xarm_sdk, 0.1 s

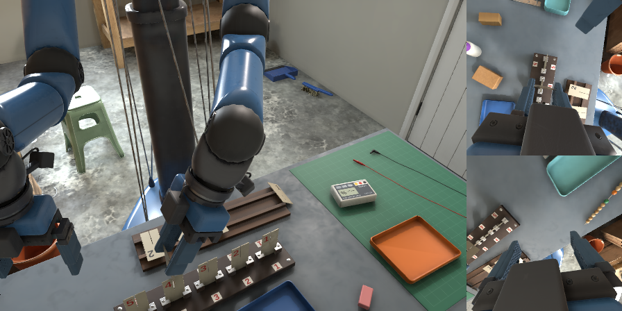R 620 -305 965, 2 0 -100, -26 -97 0, 94. L 662 -117 960, 9 -49 -87, -98 -19 0, 35. Camera 1000 -130 1436, -73 24 -64, 31 95 1
right.set_servo_cartesian([619.5, -304.8, 964.8, -179.8, -1.3, -15.2])
right.set_gripper_position(850)
left.set_servo_cartesian([661.6, -116.9, 960.0, -180.0, -29.7, -79.2])
left.set_gripper_position(320)

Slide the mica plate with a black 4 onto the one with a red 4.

right.set_servo_cartesian([619.5, -304.7, 964.8, -179.8, -1.3, -15.2])
left.set_servo_cartesian([661.8, -117.0, 957.6, -179.9, -29.7, -79.3])
left.set_gripper_position(231)
